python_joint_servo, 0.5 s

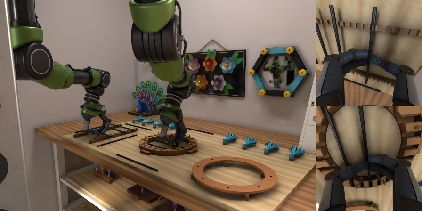R joints -30 22 56 17 -107 31, 465 29 760, 9 -1 -100, 100 -1 9, 0, tips 0 -10 129, 12 6 131, -12 6 131. L joints 24 -8 93 -10 -108 -25, 367 353 759, 27 0 -96, -96 0 -27, 5, tips 0 11 129, 12 -11 131, -12 -11 131. Torso joints 694. Base. Camera -181 -543 1048, 70 70 -17, 70 -71 -2
right.servo_j([-0.523, 0.379, 0.971, 0.302, -1.872, 0.547])
right.gripper.move(0.000)
right.move_thumb(0.000, -0.010, 0.129)
right.move_index(0.012, 0.006, 0.131)
right.move_middle(-0.012, 0.006, 0.131)
left.servo_j([0.418, -0.142, 1.631, -0.181, -1.877, -0.440])
left.gripper.move(0.005)
left.move_thumb(0.000, 0.011, 0.129)
left.move_index(0.012, -0.011, 0.131)
left.move_middle(-0.012, -0.011, 0.131)
torso.move(0.694)
base.move(0.000, 0.000, 0.000)

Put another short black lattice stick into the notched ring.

right.servo_j([-0.533, 0.322, 1.137, 0.297, -1.939, 0.589])
right.gripper.move(0.017)
right.move_thumb(0.000, -0.018, 0.129)
right.move_index(0.012, 0.017, 0.131)
right.move_middle(-0.012, 0.016, 0.131)
left.servo_j([0.418, -0.143, 1.632, -0.181, -1.878, -0.440])
left.gripper.move(0.000)
left.move_thumb(0.000, 0.005, 0.125)
left.move_index(0.012, -0.006, 0.128)
left.move_middle(-0.012, -0.006, 0.128)
